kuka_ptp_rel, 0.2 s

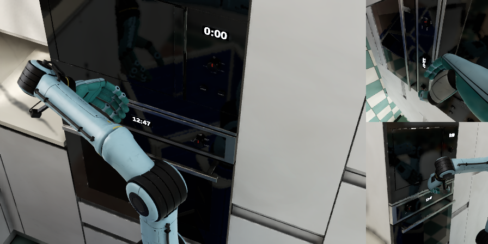R joints -114 -13 5 96 -47 107 20, 275 313 1198, 58 -56 -59, 47 82 -33, 44, tips 18 26 147, 25 87 149, 5 89 149, -15 91 145, -33 93 130. Camera 25 -856 2391, 25 66 -71, 93 -36 0

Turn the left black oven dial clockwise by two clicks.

PTP_REL {A1 -1.73, A2 1.60, A3 0.68, A4 0.57, A5 -0.75, A6 -0.49, A7 -9.53}
GRIP(49.7)
